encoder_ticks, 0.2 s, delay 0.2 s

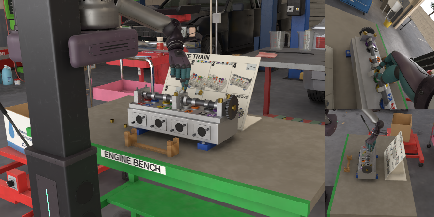R joints -49 87 -64 91 -132 -70 -74, 464 -38 184, -1 -1 -100, -65 -76 1, 2, tips 16 35 124, 16 59 126, 7 45 63, -10 43 56, -22 42 51. Torso joints 911. Base. Camera -735 -825 499, 77 57 -27, 59 -81 -3
1489,3043,1315,3087,541,1254,1207,2,16,35,124,16,59,126,7,45,63,-10,43,56,-22,42,51,911,0,0,2048

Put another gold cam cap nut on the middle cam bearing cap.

1500,3048,1321,3077,549,1245,1224,0,16,47,121,18,48,122,7,44,64,-10,43,56,-21,41,51,911,0,0,2048
